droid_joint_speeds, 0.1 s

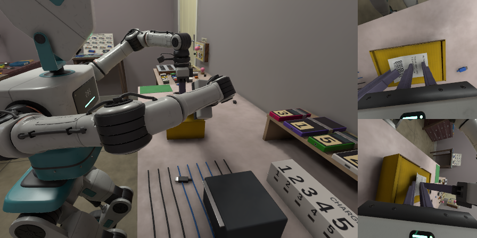R joints 103 23 -102 66 -21 72 -157, 493 43 101, -30 78 -55, 1 58 81, 14. L joints 125 24 -111 82 122 -88 50, 492 119 90, 1 -2 -100, 4 100 -1, 30. Torso joints 247. Camera 405 -637 405, 8 89 -46, 100 -10 -1

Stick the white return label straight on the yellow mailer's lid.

[0.00, 0.00, 0.00, 0.00, 0.00, 0.00, 0.00, 0.89, 0.00, 0.00, 0.00, 0.00, 0.00, 0.00, 0.00, 0.76, 0.000]
